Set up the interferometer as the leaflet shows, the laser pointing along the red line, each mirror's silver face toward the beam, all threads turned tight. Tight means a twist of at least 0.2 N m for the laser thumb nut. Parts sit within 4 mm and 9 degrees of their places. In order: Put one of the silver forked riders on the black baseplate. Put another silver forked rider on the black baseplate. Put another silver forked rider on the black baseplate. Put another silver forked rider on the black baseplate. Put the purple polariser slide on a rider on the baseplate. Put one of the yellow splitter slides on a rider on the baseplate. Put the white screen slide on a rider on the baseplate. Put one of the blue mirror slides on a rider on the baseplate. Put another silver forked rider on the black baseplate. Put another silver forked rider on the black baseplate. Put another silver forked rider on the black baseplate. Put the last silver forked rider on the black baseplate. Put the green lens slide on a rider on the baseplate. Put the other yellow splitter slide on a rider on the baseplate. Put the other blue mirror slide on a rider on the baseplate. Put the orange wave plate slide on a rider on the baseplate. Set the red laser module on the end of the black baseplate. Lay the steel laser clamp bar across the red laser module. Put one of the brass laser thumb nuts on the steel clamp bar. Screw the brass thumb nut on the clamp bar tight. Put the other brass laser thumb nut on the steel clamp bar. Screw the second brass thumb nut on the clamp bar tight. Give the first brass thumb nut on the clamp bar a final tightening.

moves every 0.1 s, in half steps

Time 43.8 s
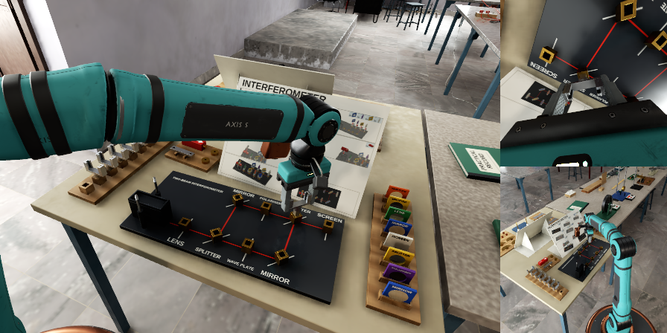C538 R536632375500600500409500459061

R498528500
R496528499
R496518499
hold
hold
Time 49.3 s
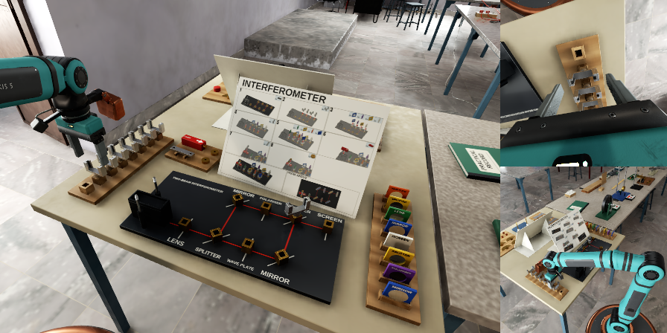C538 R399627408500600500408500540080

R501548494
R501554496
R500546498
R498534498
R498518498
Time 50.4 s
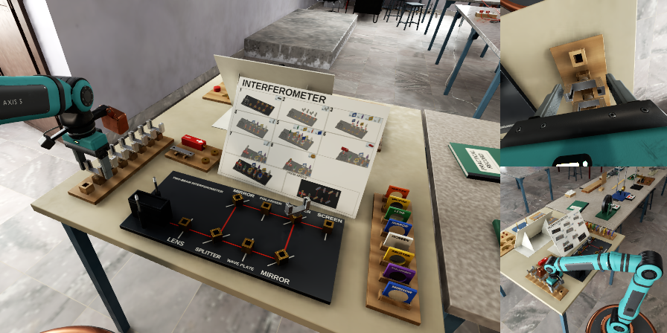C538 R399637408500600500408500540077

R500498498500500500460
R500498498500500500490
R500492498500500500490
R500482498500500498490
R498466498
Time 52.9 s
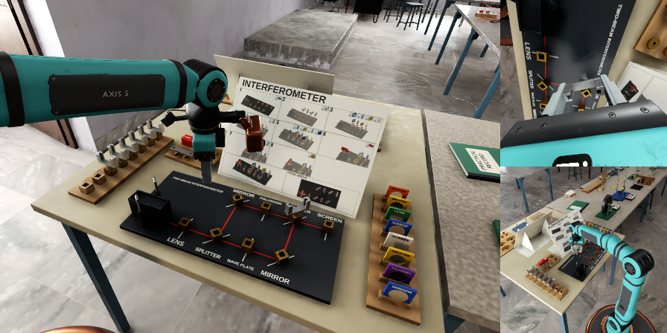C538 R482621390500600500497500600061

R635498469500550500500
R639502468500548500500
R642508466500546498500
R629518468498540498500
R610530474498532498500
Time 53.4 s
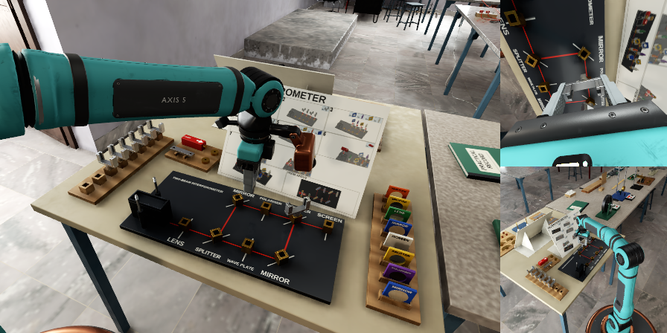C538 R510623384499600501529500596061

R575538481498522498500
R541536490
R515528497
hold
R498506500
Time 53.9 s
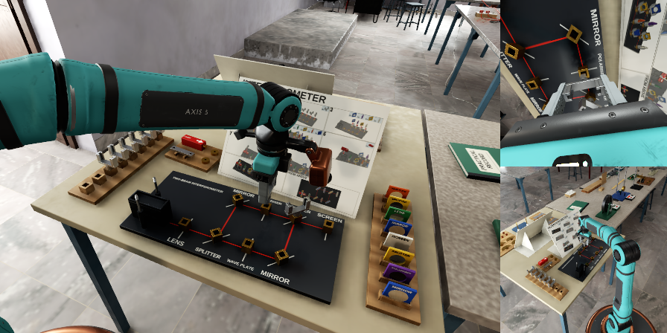C538 R518629382500600500536500593061

R498500500
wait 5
R496496501
hold
hold
hold
R498498500
hold
hold
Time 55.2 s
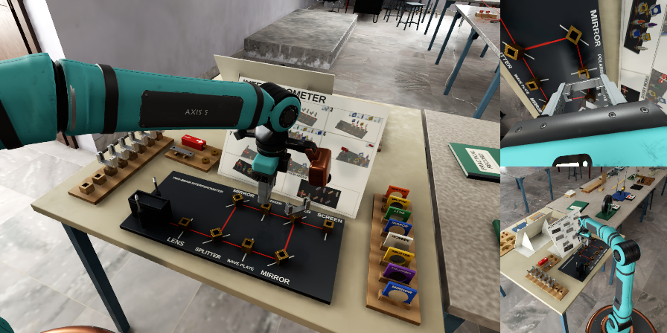C538 R517629382500600500536500593061

R498504500
R498508500
R498514500
R500516500
R498520500
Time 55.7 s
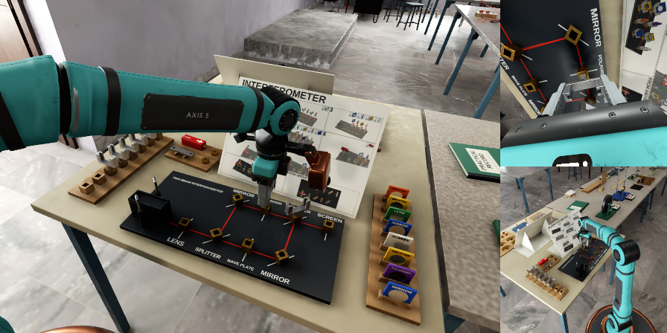C538 R518631382500600500536500593061

R498524500
R498528500
R498528500
R498518500
hold
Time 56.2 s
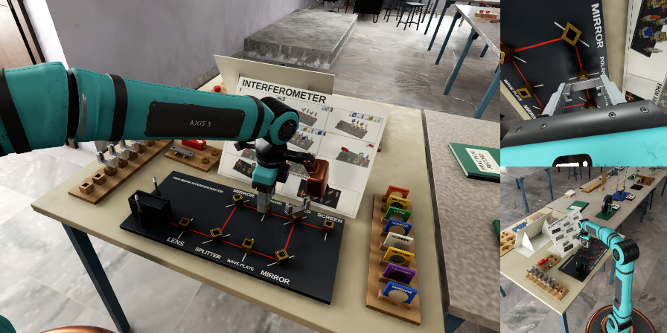C538 R518637382500600500536500593061

hold
R498502500500500500519
hold
R498500500
hold
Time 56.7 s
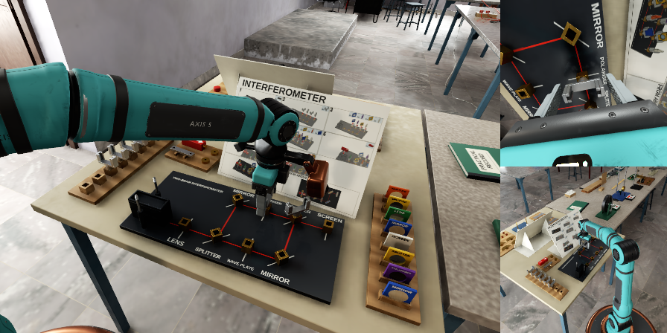C538 R518637382500600500536500593080

R496494497
R498482500
R498466500
R498442500
R494426501500498500500
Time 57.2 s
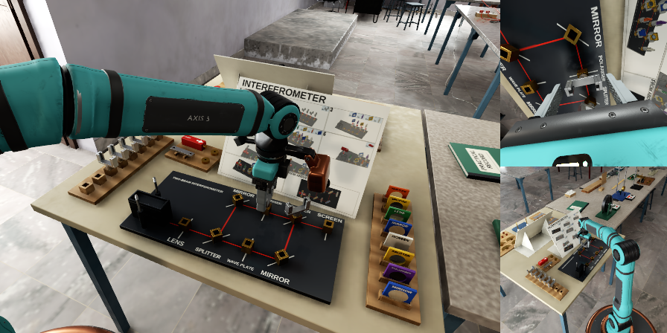C538 R518632382500600500536500593080

R467422510500492500500
R437430520500482500500
R399448532500472500500
R376462538500462500500
R365478541500456500500
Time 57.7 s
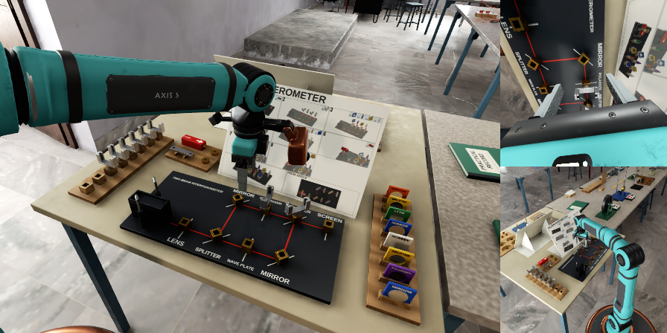C538 R502620387500600500520500598080

R364486543500452500500
R369492540502450502500
R373494539502450502500
R378496538502450502500
R382496537500450500500
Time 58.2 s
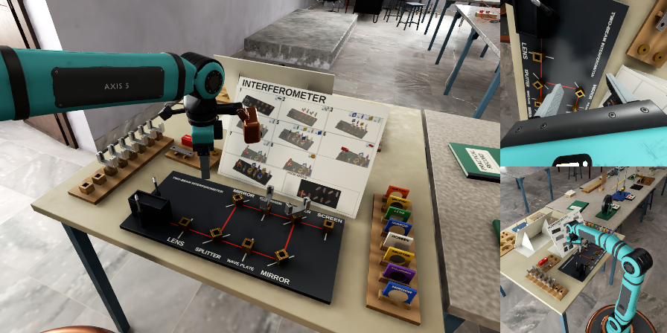C538 R476619395500600500485500599080

R386496536500450500500
R388496536500450500500
R389496534502450502500
R387496534502450502500
R387496534502448502500
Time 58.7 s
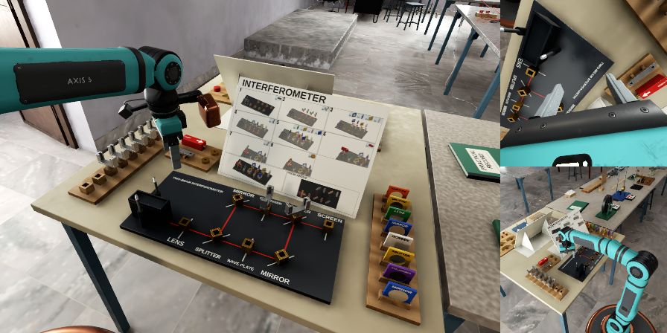C538 R453618403500600500451500587080

R386496536500448500500
R382496537500448500500
R378498538500450502500
R373500539502450502500
R369502542502450502500
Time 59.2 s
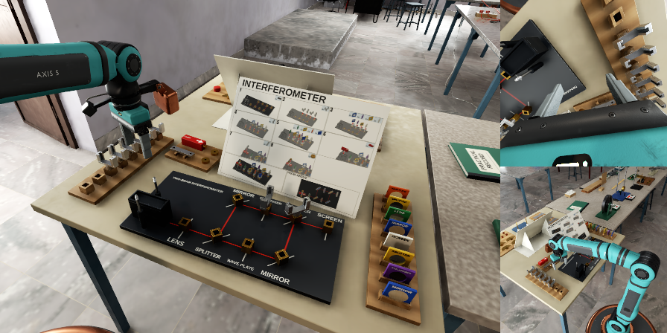C538 R429618410501600500423501564080

R364506543502454502500
R364512543500458502500
R382524537500466502500
R406534528502472502500
R443538517
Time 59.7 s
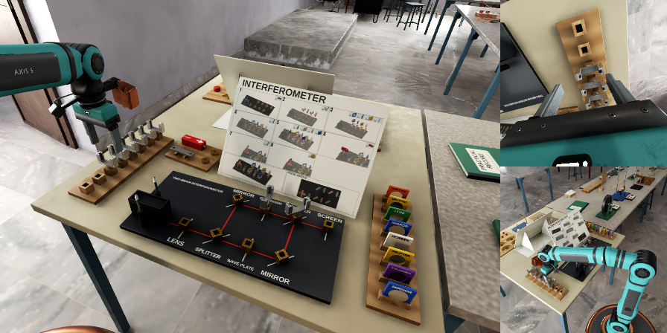C538 R405622418501600500409501542080

R472534508
R491522502
hold
R500502498500500500500
hold
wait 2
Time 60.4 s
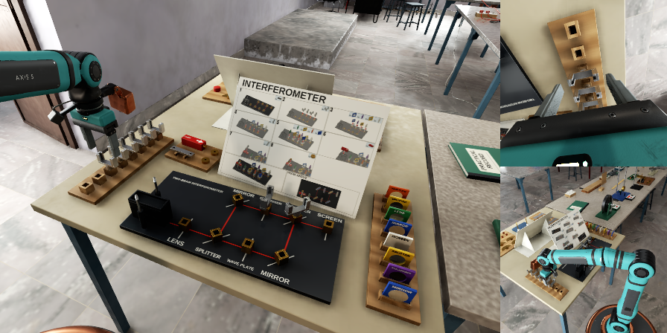C538 R403626419500600500408500540080

hold
hold
R501496496
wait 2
R501514496
R501532496
R501550496
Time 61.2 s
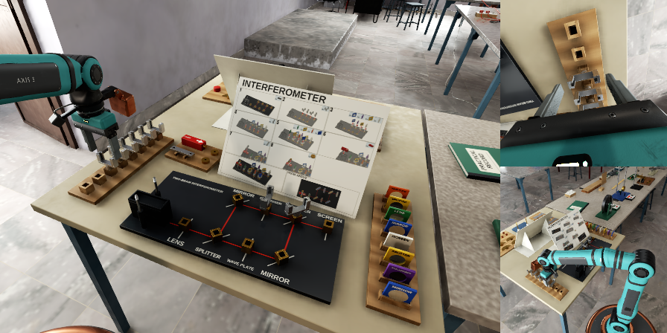C538 R403629418500600500408500540080

R501554496
R501546496
R500532498
R500518498
hold
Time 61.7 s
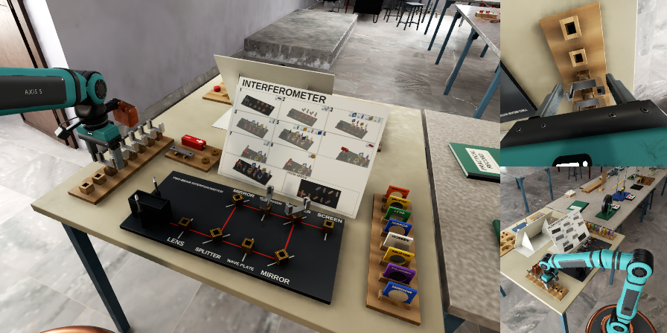C538 R403637418500600500408500540080

hold
hold
R500496498500500500460
R500496498500500500460
R500498498500500500460
R500498498500500500490
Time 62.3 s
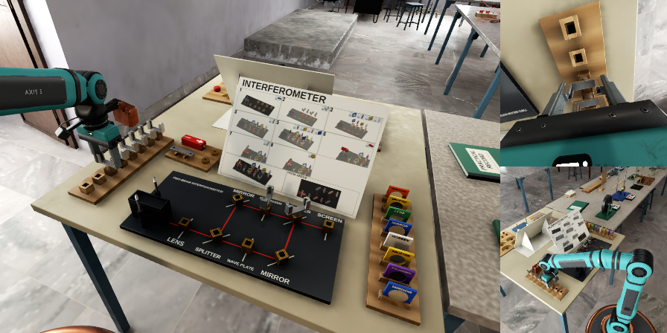C538 R403637418500600500408500540061

R500496498500500500490
R500488498500500500490
R500476498
R500456498
R503444495
R525438489500494500500
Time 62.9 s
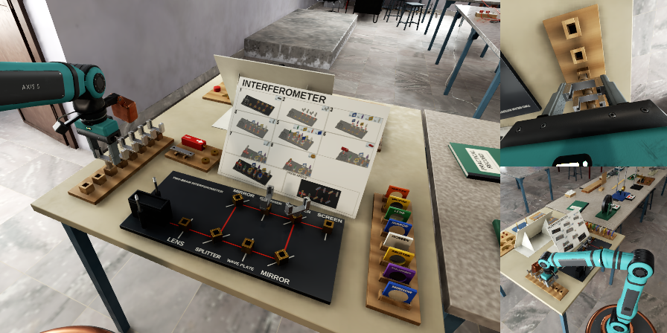C538 R403632418500600500408500540061

R555440481500490500500
R588450471500482500500
R610464463500478500500
R623476458500472498500
R627484457500470498500
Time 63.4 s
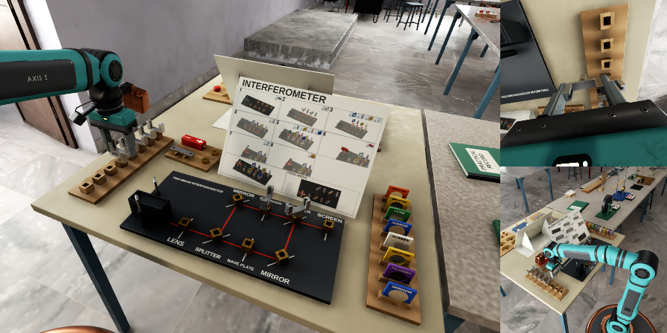C538 R420623413499600500404499529061

R629490457500466498500
R629492457500464498500
R629494457500462498500
R630494455498462498500
R630494455498462498500
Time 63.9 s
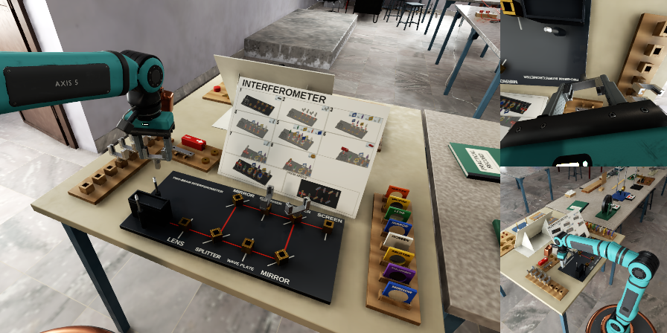C538 R446622405499600501400499504061

R632496456498462498500
R631496458500462498500
R631496458500464498500
R629498457498464498500
R629500457498466498500
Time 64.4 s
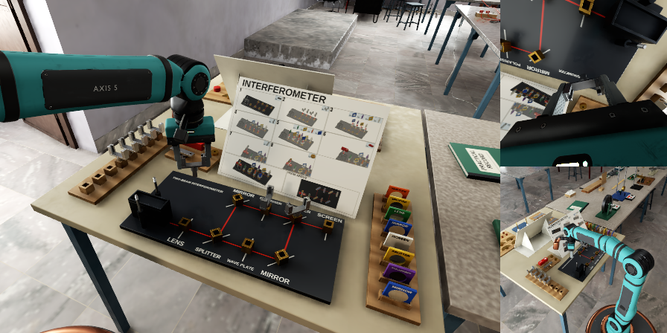C538 R473621397499600501402499478061

R627506459498470498500
R625512460498474498500
R605524465498480498500
R581534472498484498500
R548536483
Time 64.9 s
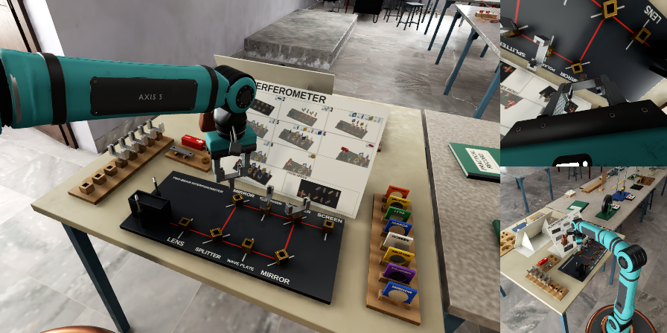C538 R496624390500600500408500461061

R522532492
R507520497500498500500
hold
hold
hold
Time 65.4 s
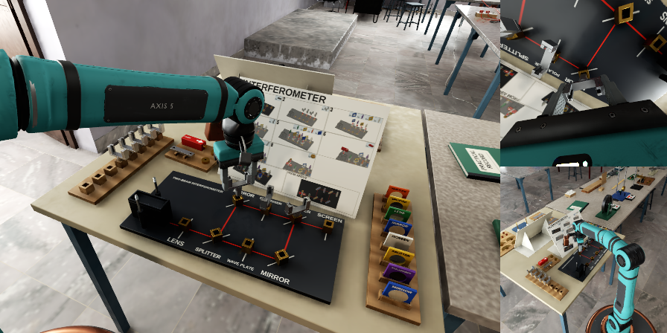C538 R499629389500600500409500459061

hold
hold
R498498500
R496498501
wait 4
R498502500
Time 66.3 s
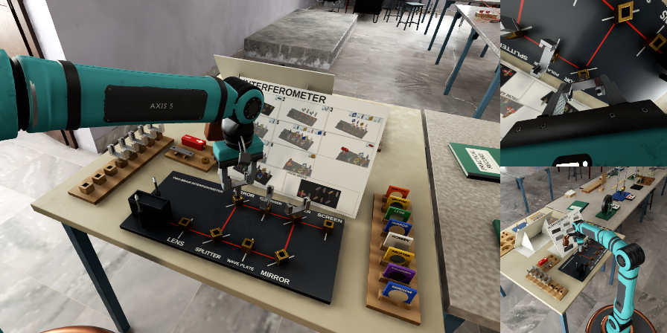C538 R499629389500600500409500459061

R496508499
R496514499
R496516499
R498520500
R498524500
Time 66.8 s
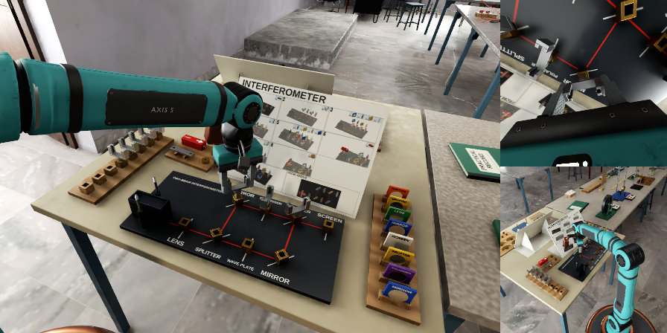C538 R499632389500600500409500459061

R496528499
R496528499
R496520499
hold
hold
hold
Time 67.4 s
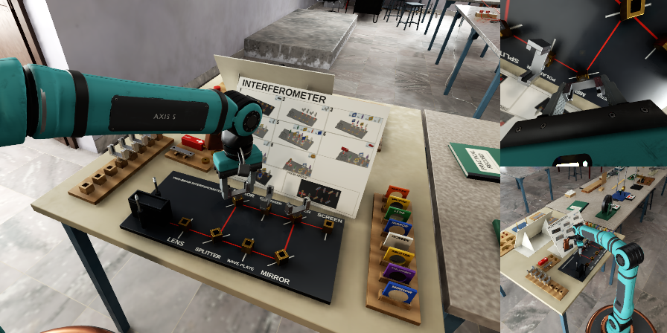C538 R499637389500600500409500459061

R496502499500500500519
hold
hold
hold
R500488498
R500476500
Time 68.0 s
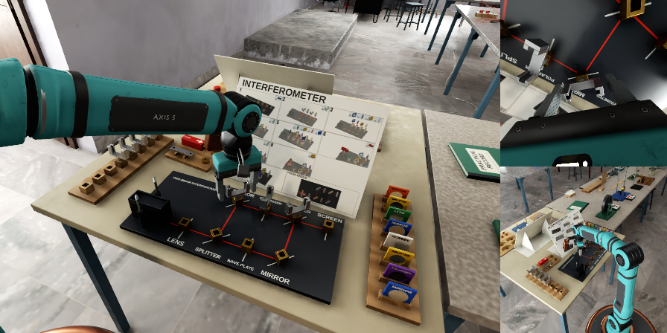C538 R498637389500600500409500459080

R498454500
R498432500
R483422505500504500500
R456424517500510500500
R420438532500516500500
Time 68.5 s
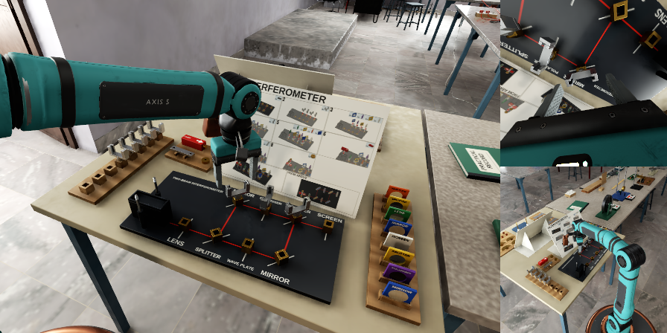C538 R497625390500600500408500461080

R390454547500522500500
R373470553500528500500
R365484558500534502500
R361490559502538502500
R361494559502540502500
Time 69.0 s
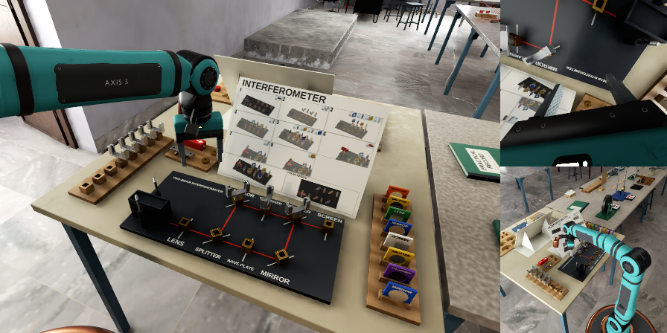C538 R472619401500600499402500480080

R361494559502540500500
R361494559502542500500
R361494559502542500500
R361496559502542502500
R361496559502540502500
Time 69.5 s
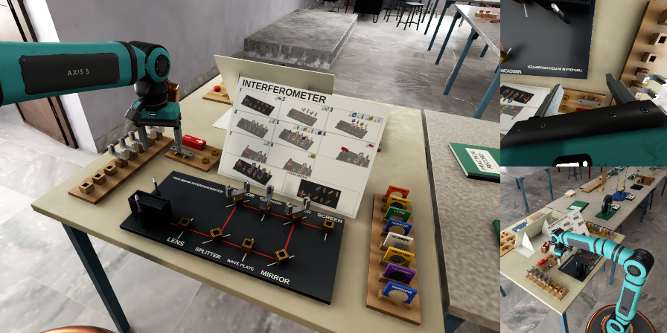C538 R444618413501600500400501509080

R361498559502540502500
R361502559502536502500
R362506557502534502500
R375518552502528502500
R395530544500522502500
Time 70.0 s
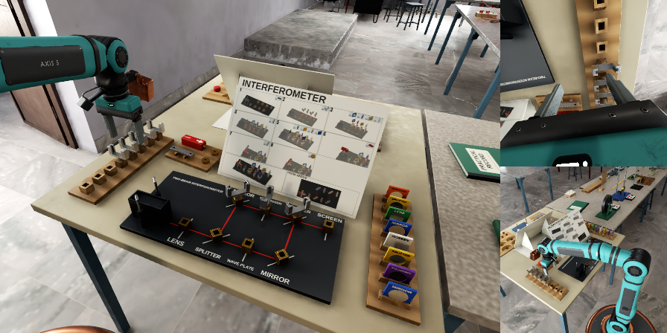C538 R417619424501600500406501534080

R426538532500516502500
R459538518
R485528505
R496516499
hold
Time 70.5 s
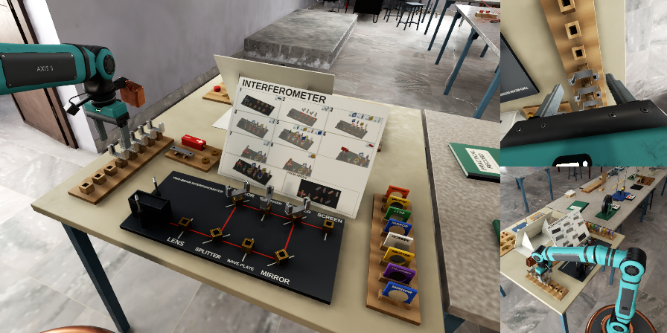C538 R407626429500600500409500540080

hold
R500498498
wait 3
R501496496
hold
R503496495
R503498496
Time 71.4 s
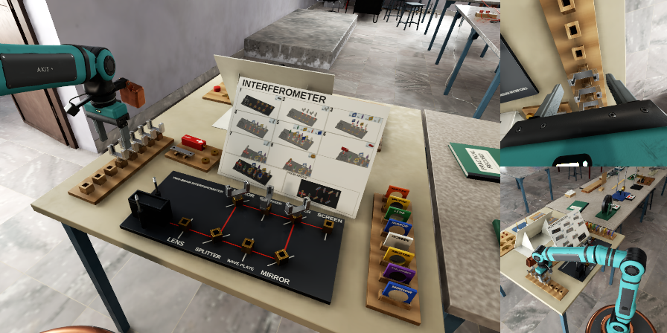C538 R407626428500600500408500540080

hold
R500498498
hold
R498500498
R498514498
R498530498
R500546498
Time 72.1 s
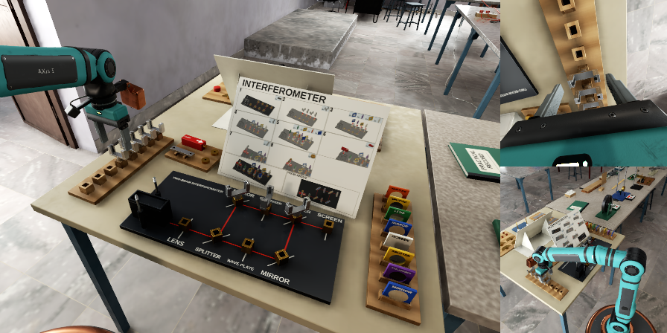C538 R407628428500600500408500540080

R500552498
R500546498
R500534498
hold
hold
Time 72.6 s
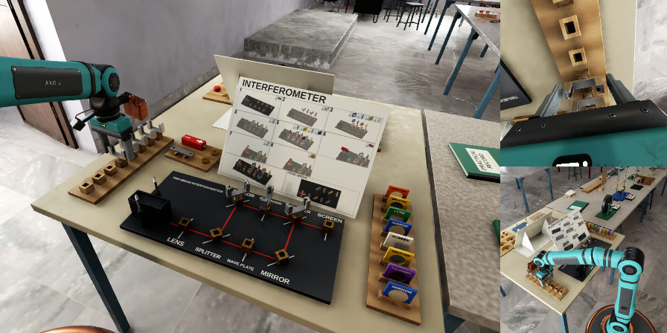C538 R407637429500600500408500540080

R500500498
hold
hold
R500498498502498500460
R501498496502498500460
R501496496500500500460
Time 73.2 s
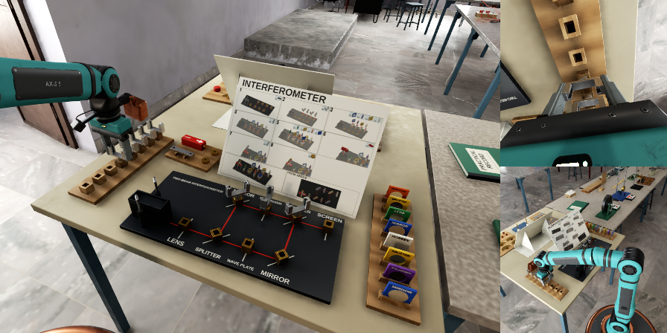C538 R407637429500600500408500540061

R500496498500500500490
R500490498500500500490
R500482498500500500490
R498466498
R500450498
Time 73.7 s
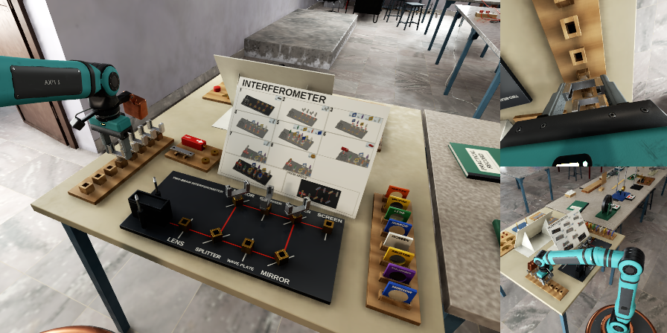C538 R408635429500600500408500540061

R512436492500504500500
R534428483500510500500
R566436469500518500500
R597452457500528500500
R619470449500534498500
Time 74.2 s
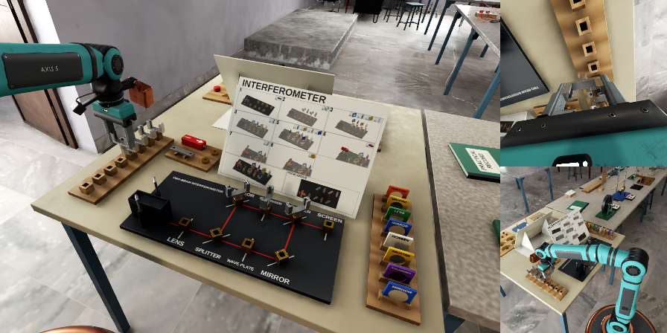C538 R416623425499600500412499547061

R628480445500538498500
R633484442500538498500
R633484442500538498500
R633484442498538498500
R633482442498538498500
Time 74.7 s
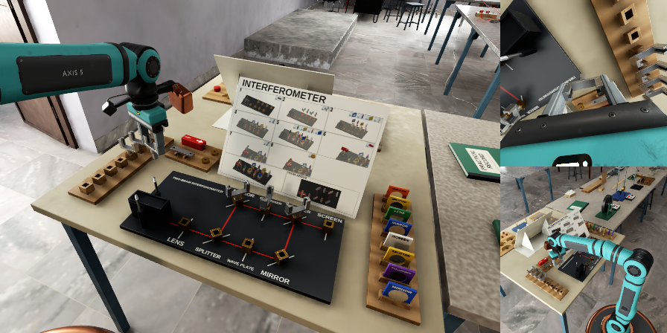C538 R442620414499600501428499569061

R632482444498538498500
R632482444498540500500
R632484444498540500500
R633484442498540500500
R633486442500538498500
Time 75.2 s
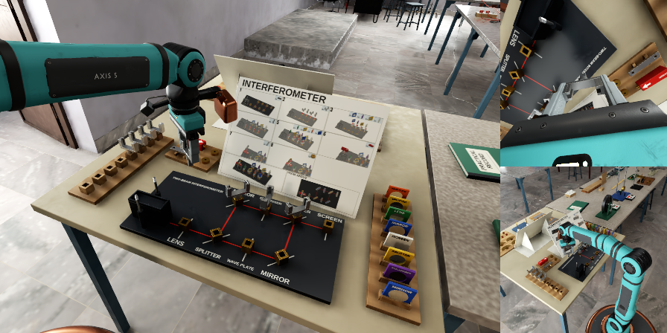C538 R469617403499600500450499586061

R633484442500538498500
R630486443498538498500
R632486444498540498500
R632488444498540498500
R633488442498540498500
